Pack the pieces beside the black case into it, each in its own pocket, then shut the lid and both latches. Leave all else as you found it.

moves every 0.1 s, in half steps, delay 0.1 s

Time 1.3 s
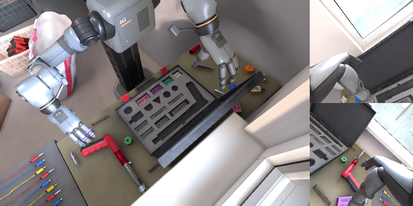C563 R417654303500600501570500429096t517487622i529606624m506607625r482607621e351648381 L537611331500600500430500571096t517513622i529394623m506393625r482393621e547581432

hold
R500496500 L500496500
R500484500e500484500 L500484500e500484500
R500470500e501468502 L500468500e500468500
R501456502e500458500 L499456503e500458500
R501448502e500456496 L499450503e497456499
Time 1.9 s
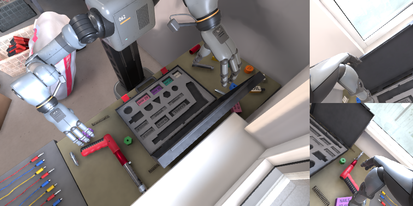C563 R417648303500600501570500428096t517487622i529606624m506607625r482607621e351642381 L537605331500600500430499571096t517513622i529394623m506393625r482393621e547575432

R500448500e500456496 L500448500e497454499
R500454500e499456498 L500454500e498456501
R500462500e499460503 L500462500e500460500
R500462500e501462502 L502462499e500462500
R500460500e500460500 L502460499e500460500
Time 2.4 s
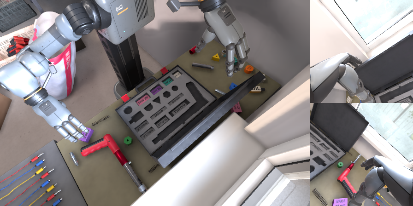C563 R417635303500600501570500429096t517487622i529606624m506607625r482607621e351631380 L537592331500600500430499571096t517513622i529394623m506393625r482393621e547563432

R500460500e501460502 L500460500e501460502
R500460500e501458502 L501460502e503458501
R501464502e500458504 L501464502e503460501
R501476502e498468507 L500476500e503468501
hold
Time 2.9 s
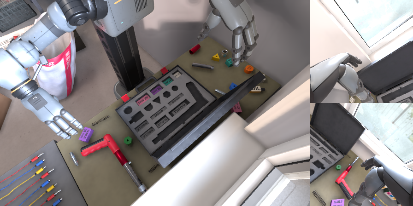C563 R417625303500600501570500429096t517487622i529606624m506607625r482607621e351620381 L537583331500600500430500571096t517513622i529394623m506393625r482393621e547552432

hold
L500500500
hold
hold
B499500501
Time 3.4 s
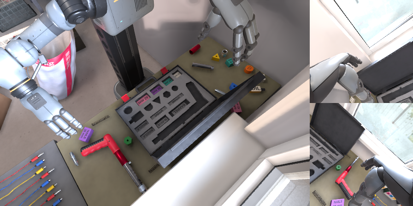C563 R417625303500600501570500429096t517487622i529606624m506607625r482607621e351620381 L537583331500600500430499571096t517513622i529394623m506393625r482393621e547552432

R500498500 B496500507
B491500518
B485500531
L500496506 B478499542
R501496504 B473499552
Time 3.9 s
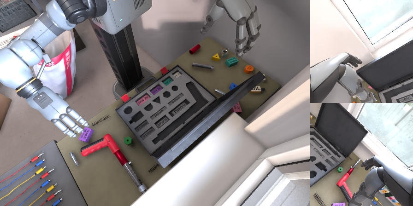C563 R424625305500600501575501434096t517487622i529606623m506607625r482607621e352620378 L542583343500600501424499565096t517513622i529394623m506393625r482393621e544552445

R501498504 L500496506 B468498560
B464498566
B462497571
B460497575
R500498500 B459497577
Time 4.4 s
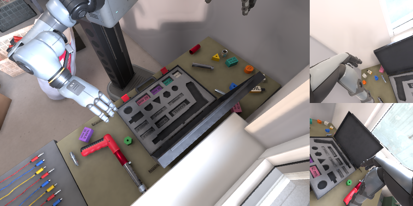C563 R448625318500600501590501456096t517487622i529606623m506607625r482607621e359620369 L551583384499600500410499544096t517513622i529394623m506393625r482393621e527552483

L499500503 B459497575
B459497574
B462497571
B465497565
B468498558
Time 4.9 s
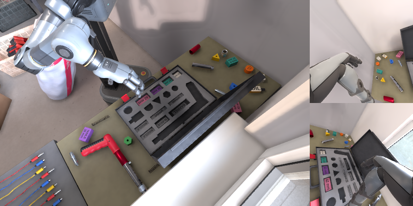C563 R467625337500600501598500483096t517487622i529606623m506607625r482607621e369620361 L548582430500600500401500517096t517513622i529394623m506393625r482393621e498552518

B472498548
L500500496 B478499539
R499502498 L500500496 B484499529
R499502498 B490499518
R501502497
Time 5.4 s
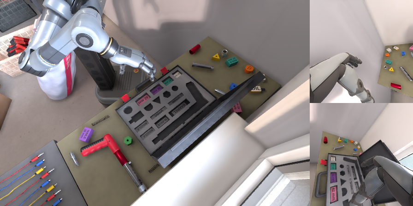C563 R474625348500600501600500496096t517487622i529606623m506607625r482607621e373620359 L541582451500600500400500503096t517513622i529394623m506393625r482393621e480552532

R501502497 L503502497 B500499497
B501499489
B500499480
B499499471
R496498500 L497496497 B499499462
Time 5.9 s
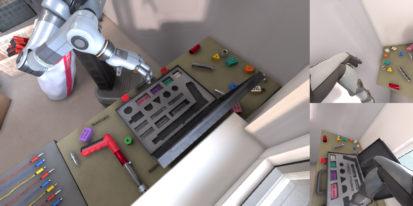C563 R467625344499600501600501491096t517487622i529606623m506607625r482607621e366620360 L540583443499600500400499509096t517513622i529394623m506393625r482393621e483552527

L497498497 B500499455
R499500498 B500499448
R499500498 B499499442
L500500500 B499499436
B499499430
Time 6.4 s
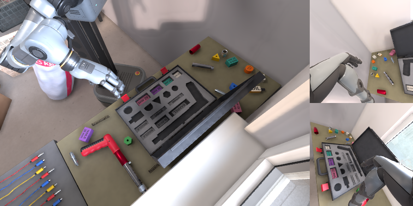C563 R439625331500600501596501471096t517487622i529606623m506607625r482607621e343620368 L531583413499600500404499529096t517513622i529394623m506393625r482393621e491552507

B499499426
B498499422
B498499420
R498500501 L498498501 B499499417
B499499417
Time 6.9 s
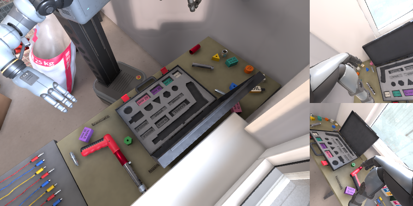C563 R394625324500600501583500444096t517487622i529606623m506607625r482607621e314620387 L506583376500600500417499555096t517513622i529394623m506393625r482393621e496552476

B498499418
B498499419
B499499420
B499499422
B498499427
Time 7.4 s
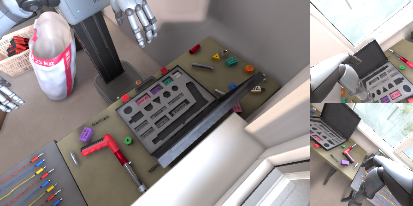C563 R348625330500600501562500422096t517487622i529606623m506607625r482607621e291620414 L470583346500600501437499578096t517513622i529394623m506393625r482393621e491552445

B498499433
B498499438
R503498501 L503500501 B498499444
L503500501 B498499451
B499499458
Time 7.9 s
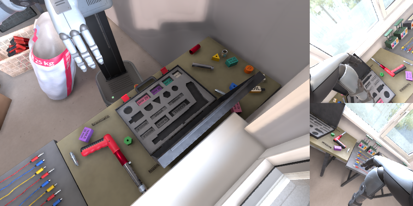C563 R316625344501600501543500410096t517487622i529606623m506607625r482607621e280620439 L439583332500600501457499590096t517513622i529394623m506393625r482393621e481552424

L503500501 B499499466
B499499474
L504500500 B499499482
R504498499 B500499491
R504500499 L503500501 B503499502
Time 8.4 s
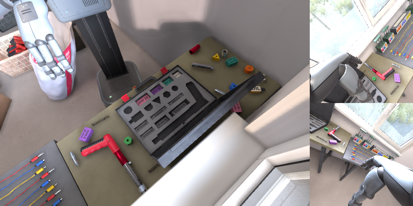C563 R304625351501600501535500406096t517487622i529606623m506607625r482607621e277620449 L425583328500600500465500594096t517513622i529394623m506393625r482393621e476552416

B513499515
B528499532
R505502492 L505504492 B542501553
L512508487 B551503569
B557504574
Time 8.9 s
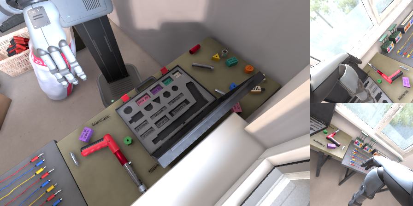C563 R324625327501600500544500410096t517487622i529606623m506607625r482607621e286620422 L446582317500600500456500590096t517513622i529394623m506393625r482393621e489552410

R509498501 B558505571
B554505566
L496496506 B548504556
R495498504 B537503542
B524502527
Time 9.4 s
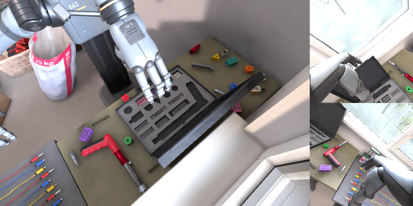C563 R369626292500600501562501421096t517487622i529606623m506607625r482607621e311620376 L492583307499600501438499578096t517513622i529394623m506393625r482393621e512552407

L491494505
R490496508 L488492507
hold
hold
hold
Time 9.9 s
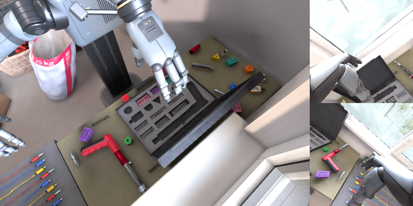C563 R372625290500600501564500423096t517487622i529606623m506607625r482607621e314620373 L494582308500600500436500577096t517513622i529394623m506393625r482393621e514552407

hold
hold
hold
hold
hold
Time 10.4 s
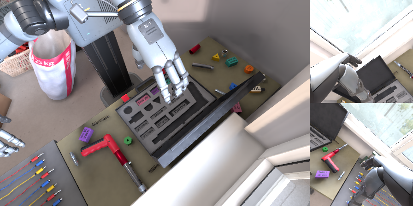C563 R372625290500600501563500423096t517487622i529606623m506607625r482607621e314620373 L494582307500600500436500577096t517513622i529394623m506393625r482393621e514552407

B500500500
R509508501500496500500
R520524503501486502500
R540544504503474503500e508512486
R559564507503462503500e515520479
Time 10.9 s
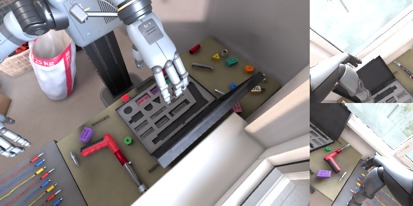C563 R377631290499600502571502430096t517487622i529606623m506607625r482607621e315621371 L494582307500600500436500577096t517513622i529394623m506393625r482393621e514552407

R576580513503452501500e517524478
R587588524501444502500e518524476
R590590534500442500500e520524475
R587586541499444498500e521524477
R582578545499448496500e520522479
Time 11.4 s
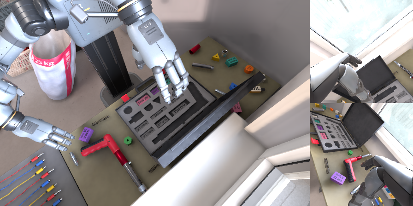C563 R400654297497600502596503473096t517487622i529606623m506607625r482607621e320627364 L495582307500600500436500577096t517513622i529394623m506393625r482393621e514552407

R571566543498454494500e519518482
R552548535498466494500e514512486
R534530526499478496500e508510493
R514512514499490498500
hold
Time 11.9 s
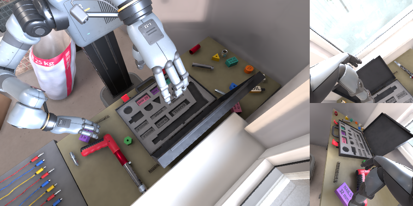C563 R413665305500600500600500501096t517487622i529606623m506607625r482607621e323630361 L495583307500600500436499577096t517513622i529394623m506393625r482393621e514552407

hold
R500500500
hold
L498502501
L491506499498500507500
L479514495496500517500
L465522492494498528500
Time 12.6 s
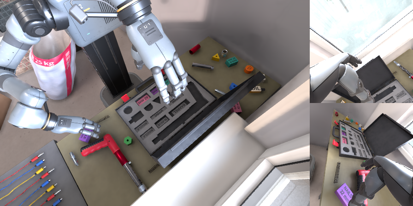C563 R413665306500600500600500501096t517487622i529606623m506607625r482607621e323630361 L493583307496600500436498577096t517513622i529394623m506393625r482393621e514554406

L450528492492498540500e517522500
L436528490490496551500e520528503
L424524493490492564500e525538503
L415516497494486578500e529550504
L412502500497482591500e532558505
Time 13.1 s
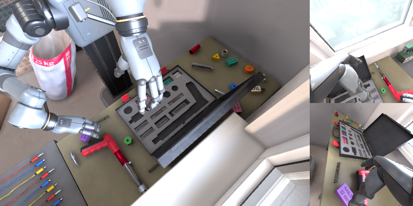C563 R413665306500600500600500501096t517487622i529606623m506607625r482607621e323630361 L474590304451587490439474575096t517513622i529394623m506393625r482393621e520563407

L417484502502476600500e531562507
L429464504511470612500e534570515
L449444502520464623500e533576519
L481432501529460630500e530580523
L518428497541458639500e532586533
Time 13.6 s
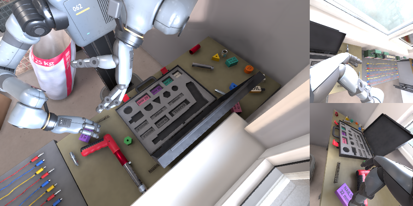C563 R413665306500600500600500501096t517487622i529606623m506607625r482607621e323630361 L454578304405508471476420555096t517513622i529394623m506393625r482393621e529582411

L558434490551458648500e526590535
L594454487561460650500e522594545
L625484484568462654500e516594547
L646524484575466655500e511590551
L653566490578470656500e506588560
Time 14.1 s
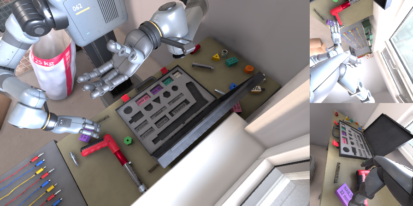C563 R413665306500600500600500501096t517487622i529606623m506607625r482607621e323630361 L479565299475443422578440519096t517513622i529394623m506393625r482393621e534605423

L649604502579472658500
L629638517577472655500
L607664533577470648500
L587678554575468632500e487566578
L563672574570466602500e485556577
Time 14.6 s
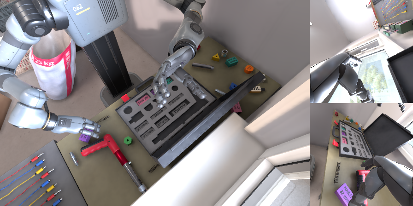C563 R413665306500600500600500501096t517487622i529606623m506607625r482607621e323630361 L516603302532530410574552543096t517513622i529394623m506393625r482393621e533625442

L540658587564468572500e486542574
L525642598563474551500e486532570
L509622601559480535500e486522563
L495606603555486526500e488514558
L489592603551492521500e489510554
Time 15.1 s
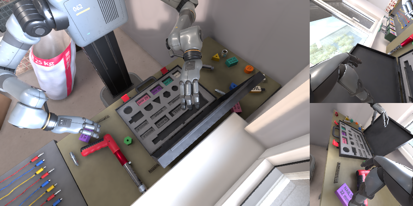C563 R413665306500600500600500501096t517487622i529606623m506607625r482607621e323630361 L523644329517586452528542586096t517513622i529394623m506393625r482393621e529633461

L481576600548496518500e490506547
L478562592543498516500e490502540
L477548580537500512500e491502531
L479538568530500510500e493500526
L482528554524502508500e495500519
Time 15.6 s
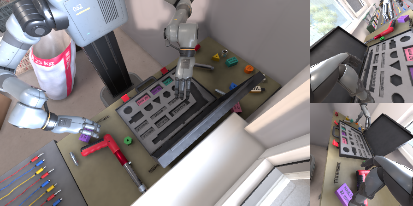C563 R413665306500600500600500501096t517487622i529606623m506607625r482607621e323630361 L517662355504599489521510597096t517513622i529394623m506393625r482393621e526634472

L489518539517502506500e496500512
L493508522510500503500
L497504508504500500500
hold
hold
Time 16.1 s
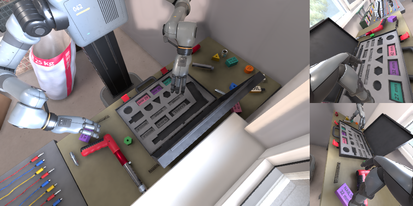C563 R413665306500600500600500501096t517487622i529606623m506607625r482607621e323630361 L514665363500600500521500598096t517513622i529394623m506393625r482393621e526634474

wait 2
Lr500501500
Lr502518501
Lr504548490
Lr505561462
Lr503543452
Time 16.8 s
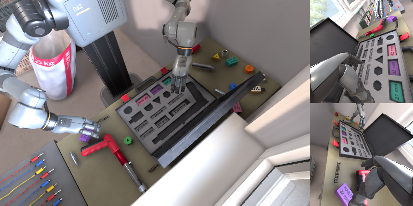C563 R413665306500600500600500501096t517487622i529606623m506607625r482607621e323630361 L514665363500600500521500598096t517513622i529394623m506393625r485431616e526634474

Lr501517463
hold
Lr500501493
Lr500499495
Rr500499500
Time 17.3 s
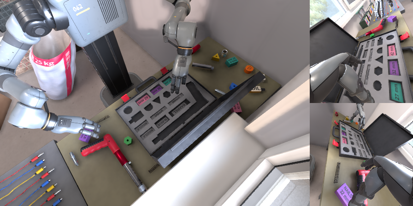C563 R413665306500600500600500501096t517487622i529606623m506607625r482607621e323630361 L514665363500600500521500598096t517513622i529394623m506393625r487461569e526634474

Rr502482501
Rr504452490
Rr505439462
Rr503458451
Rr501484464
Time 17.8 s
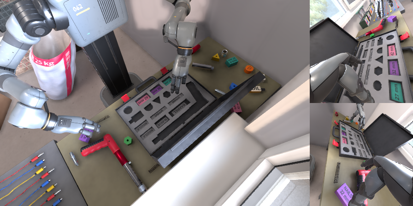C563 R413665306500600500600500501096t517487622i529606623m506607625r487547596e323630361 L514665363500600500521500598096t517513622i529394623m506393625r487460567e526634474

Rr500498482
Rr500500492
R500500500500498500500t500502501i500498501m500498500 L503500501t500498501i500502501m500502500
R495500493500494500500t500507502i499493501m500492500r500500498 L510500505500496500500t500493502i499507501m500508500
R489500483500488500500t500511502i499489501m500488500 L524500508500490500500t500489502i499511501m500512500
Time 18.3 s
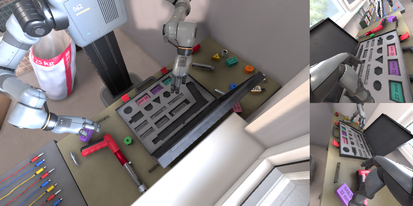C563 R412665305500600500600500502096t517488622i529605624m506606625r487541567e323630361 L515665363500600500521500598096t517512622i529395624m506394625r487460567e526634474

R477502462500474500500t500510501i499488500m500488500 L548500513500482500500t500490501i499512500m500512500
R466504445500462500500t500512500i499489500m500488500 L573500521500472500500t500488500i499511500m500512500
R457512433500452500500t500510500i499488500m500488500 L593500528500464500500t500490500i499512500m500512500
R451522424500446500500t500510500i499488500m500488500 L607500533500458500500t500490500i500505500m500510500
R454532426501448502500t500511500i499489500m500488500 L614500533500456500500t500496500i500505500m500505500
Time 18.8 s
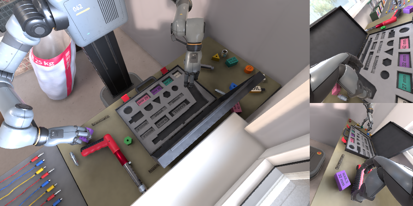C563 R404668292501600500594499535063t517506624i527585625m506586625r487540567e329627348 L533665369500600500496500600063t517494624i527415625m506414625r487460567e525631481

R460540436501454502500t500510500i499488500m500488500 L616500532500456500500t500497500i500503500m500503500
R471534453500466500500t500509500i499493500m500489500 L614500533500456500500t500498500
R480522471500478500500t500509500i499494500m500495500 L614498535500456500500t500497500
R491512488t500500499i500498500m500499500 L613498538502456499500i500502500m500502500r500500499
R499506496498498501500t500505499i500495499m500496499r500500498 L613498536502456499500t499500500i500501500m500501500r500500499
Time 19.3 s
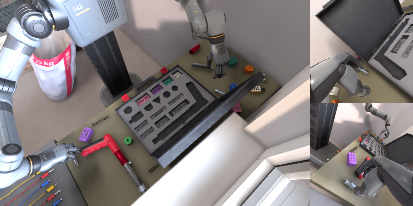C563 R396676279501600501577498563034t517520624i526571625m506571625r487540567e338626337 L565665378499600500456500590054t517489624i527418625m506419625r487460567e525630483

R500502500i500499500m500498500r500499500 L612500534499456498500t500498500i500501500m500501500
Rt500504500i500498500m500499500r500499500 L614500533499456498500t500499500i500499500m500499500r500500501
Rt500500501i500501500r500500501 L614506533500456500500
Rt500501500i500499500m500499500 L611514532502456499500
Ri500501500m500501500 L601526527501460497500
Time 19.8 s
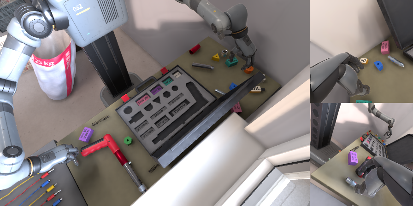C563 R396676279501600501577499564029t517523624i525568624m506569624r487540567e338626337 L596666388498600500423499564052t517488624i527419625m506419625r487460567e528630476

Rm500501500 L587536524499466498500
Rm500501500 L560532517499476498500
L536522510501486497500
L517512504501494497500
L504506500
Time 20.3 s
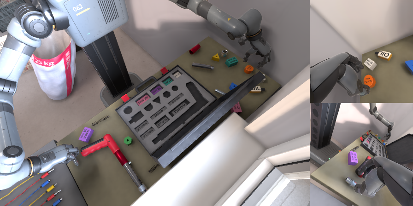C563 R396676279501600501577499564028t517524623i526569625m506569625r487540567e338626337 L614674393499600500410499543053t517488624i527419625m506419625r487460567e530631468

hold
L499502498500500500500
hold
hold
R499512498500508500500 L500512500
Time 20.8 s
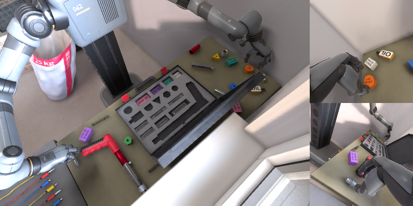C563 R396676279501600501577499564028t517524623i526569625m506569625r487540567e338626337 L614674393499600500410499543053t517488624i527419625m506419625r487460567e530631468

R500524496500516500500 L500524500
R500534496500516500500 L500534500
R500538496500510500500 L500538500t500498500i500503500m500503500
R499536498 L500536500t500496500i500505500m500505500
R500526500t500502500i500498500m500497500 L500528500t500496500i500505500m500505500
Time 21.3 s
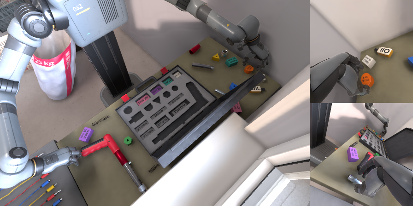C563 R396684278501600501583499555028t517524623i526569625m506569625r487540567e339629339 L614682393499600500410499543050t517487624i527420625m506420625r487460567e528634467

R501516502t500504500i500495500m500495500 L500516500t500496500i500505500m500505500
R499512503m500496500 L500508500t500496500i500505500m500505500
Rt500503500i500495500m500496500 L500504500t500496500i500505500m500505500
R500502500t499503500i500495500m500496500 L500502500t500495500i499505500m500505500
R500502500t499503500i500495500m500496500 L500502500t500500499i499505500m500505500
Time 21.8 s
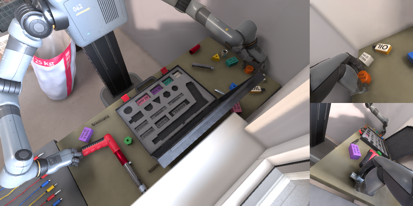C563 R396687278501600501583499555018t517528623i525563625m506563624r487540567e339630339 L614686393499600500410499543037t517481624i526428625m506428625r487460567e528634466

Rt500499500i499495500m500496500 Lt500496499i500502499m500501499r500500499
R500504500t500502499i500498499m500499499 Lt501489498i500503499m500503499r500500497
Rt501509498i500497499m500498499r500500498 L500502500t501483497i500505499m500504498
Rt502515496i500495498m500496498r500500497 Lm500506498r500500497
Rt502515496i500494498m500495498r500500497 Lt501485497i499508498m500507498r500500497
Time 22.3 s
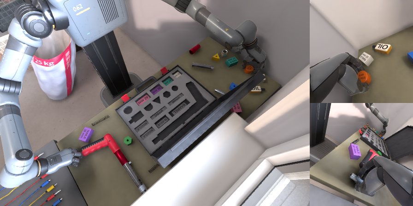C563 R396687278501600501583499555015t517529623i525561625m506561624r487540566e339630339 L614686393499600500410499543034t517479623i526429625m506429624r487460564e528634466

Ri499493498m500494498r500500497 L500500500r500500497
Rr500500497 L499488498r500500497
Rr500500497 L497470499r500500497
Rr500500497 L492444497
L483428494500504500500r500499497
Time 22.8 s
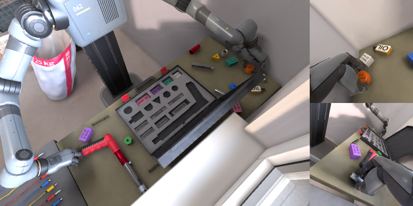C563 R396687278501600501583499555014t517530623i525561625m506560624r487540561e339630339 L613681393499600500410499543034t516479623i526429624m506429624r487459560e528633468

Rr500501497 L458436486500510500500
L433458477501516502500
L408480467501522502500t502485497r500499499e490502534
Rr500501499 L390494461500526500500e485506534
L381500458500528500500
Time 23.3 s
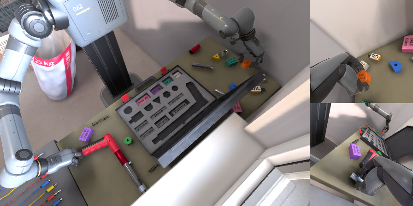C563 R396687278501600501583499555014t517530623i525561625m506560624r487541557e339630339 L596669387500600500417499555034t517479623i526429624m506429624r487458557e526632476

L380500456501528502500
L381502458501528502500
L381502458501528502500
L381502458501526502500
L382502456500526500500
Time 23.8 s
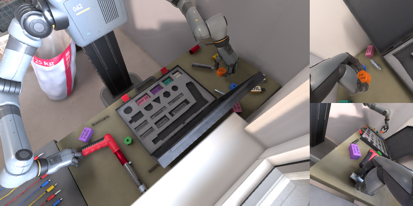C563 R396687278501600501583499555014t517530623i525561625m506560624r487542557e339630339 L564669376500600501434499575034t517479623i526429624m506429624r486458557e522637479

L383502458498528501500
L381500458499528503500
L381500458501528502500
L383500458500528500500
L381500458500528500500
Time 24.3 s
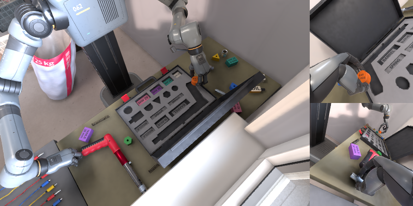C563 R396687278501600501583499555014t517530623i525561625m506560624r487542557e339630339 L531669364500600501455499589034t517479623i526429624m506429624r486458557e520642473

L381500458501528502500e498516456
L383502459501528502500e498516449
L383500458501528502500e493518443
L383500458501526502500
L381500458498526501500
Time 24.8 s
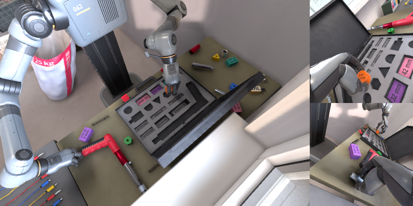C563 R396687278501600501583499555014t517530623i525561625m506560624r487542557e339630339 L498669353500600501480499598034t517479623i526429624m506429624r486458557e518647457

L382500460498528501500
L383500459501528502500
L385502459501526502500
L388502460500526500500
L403504467498522501500
